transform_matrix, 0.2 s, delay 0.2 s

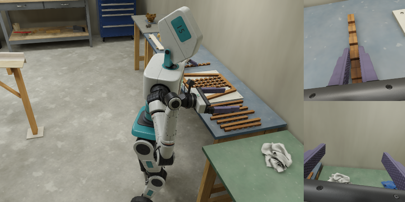R 392 -354 493, 90 43 -7, 43 -90 -1, 128. L 186 895 12, 72 43 -55, 51 -86 -1, 19. Base. Camera 257 -1333 1130, -17 79 -58, 97 24 4
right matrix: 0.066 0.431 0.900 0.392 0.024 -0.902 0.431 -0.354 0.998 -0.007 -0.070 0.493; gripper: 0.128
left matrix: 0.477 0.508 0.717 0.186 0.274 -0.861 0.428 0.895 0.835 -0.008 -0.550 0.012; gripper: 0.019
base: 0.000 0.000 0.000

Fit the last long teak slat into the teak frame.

left matrix: 0.477 0.508 0.717 0.190 0.274 -0.861 0.429 0.893 0.835 -0.008 -0.550 0.046; gripper: 0.000
